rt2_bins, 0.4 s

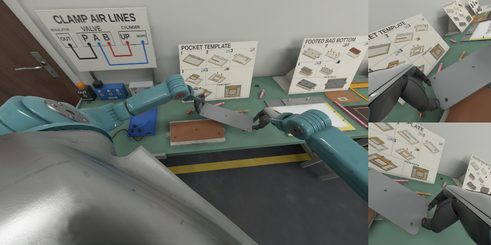R 566 -4 78, -5 30 -95, 97 24 2, 11, tips 14 29 123, 15 66 124, 7 44 69. L 502 241 77, 10 -29 -95, -97 -25 -2, 25, tips 15 -19 124, 15 -74 126, 7 -43 74. Base. Head 38 54. Camera 114 45 536, 46 36 -81, 62 -78 0

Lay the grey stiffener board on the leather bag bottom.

0 128 128 128 129 129 129 200 128 124 129 128 131 129 128 128 128 128 128 128 128 128 128 191 128 128 128 128 129 127 128 128 128 72 104 166 128 128
